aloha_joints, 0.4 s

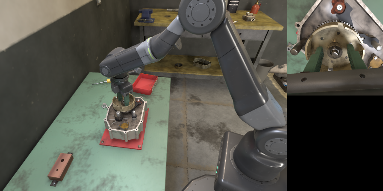R joints -3 47 72 0 61 -60, 637 -33 133, 0 0 -100, -89 45 0, 48. Torso joints 448. Camera 278 477 676, 34 -69 -64, -90 -43 -1
[-0.057, 0.828, 1.252, -0.002, 1.063, -1.049, 0.43, 0.448]

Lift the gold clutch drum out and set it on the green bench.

[-0.058, 0.827, 1.254, -0.003, 1.060, -1.047, 0.00, 0.448]
